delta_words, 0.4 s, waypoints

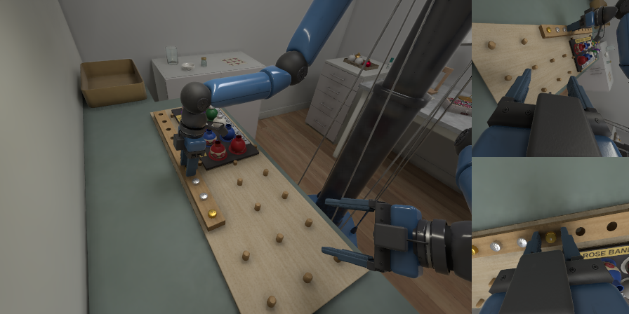R -115 465 469, -15 98 -8, -47 0 88, 42. L 202 345 209, -63 58 51, 13 -57 81, 75. Base. Camera 511, 4 66 75, 100 -7 0

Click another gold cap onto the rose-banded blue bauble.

R right 1 down 2 away 1 tipaway 0 close 40 B500500500
